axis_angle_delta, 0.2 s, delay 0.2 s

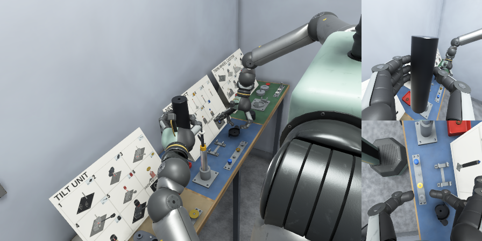R 463 -411 147, 2 41 -91, 100 -6 0, 29, tips 0 -24 129, 23 102 129, 0 23 131, -23 101 131. L 476 -31 418, 51 -86 0, -86 -51 -1, 42, tips 0 31 144, 23 -28 146, 0 -29 146, -23 -29 146. Base. Camera 71 464 828, 53 -65 -54, -81 -57 -12

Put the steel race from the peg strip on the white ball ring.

right position: -0.9 -4.2 -8.3; rotation: 0.15 -0.05 0.99 7.6; gripper: 2.9; thumb: 0.0 0.0 0.0; index: 0.0 0.0 0.0; middle: 0.0 -0.1 0.0; ring: 0.0 0.2 -0.2
left position: 0.0 0.0 0.1; gripper: 2.8; thumb: 0.0 -4.0 -1.8; index: 0.0 2.5 -0.8; middle: 0.0 2.4 -0.7; ring: 0.0 2.6 -0.9
base: 0.0 0.0 0.0
